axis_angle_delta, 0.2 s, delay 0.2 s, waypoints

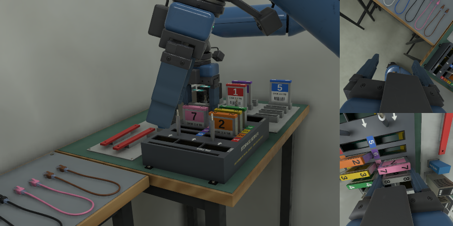R 609 -59 92, 0 0 -100, 100 0 0, 70. L 420 369 238, 31 14 -94, 41 -91 0, 94. Base. Camera 181 714 352, 54 -79 -29, -83 -55 -7

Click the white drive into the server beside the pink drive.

right position: -0.1 0.0 -0.6; rotation: -0.47 -0.05 -0.88 0.5; gripper: 6.0
left position: 0.4 0.0 -0.1; rotation: -0.06 0.94 -0.34 0.5
base: 0.0 0.0 0.0
